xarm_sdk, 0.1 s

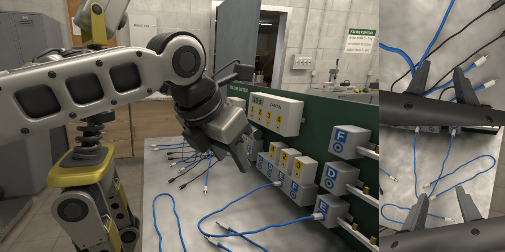R 342 -394 286, 53 25 -81, 42 -91 0, 45. L 423 78 89, -3 -22 -97, -99 14 0, 38. Base. Camera 198 -696 445, 20 94 -29, 98 -20 1
right.set_servo_cartesian([341.5, -394.2, 286.0, 179.9, -35.7, 25.0])
right.set_gripper_position(350)
left.set_servo_cartesian([423.0, 78.2, 88.9, -180.0, -12.9, -97.8])
left.set_gripper_position(297)
base.move(0.0, 0.0, 0.0)

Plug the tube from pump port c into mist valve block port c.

right.set_servo_cartesian([341.6, -394.2, 286.0, 180.0, -35.7, 24.9])
left.set_servo_cartesian([416.9, 30.9, 100.1, -180.1, -23.9, -95.7])
left.set_gripper_position(328)
base.move(-0.1, 0.0, 0.0)
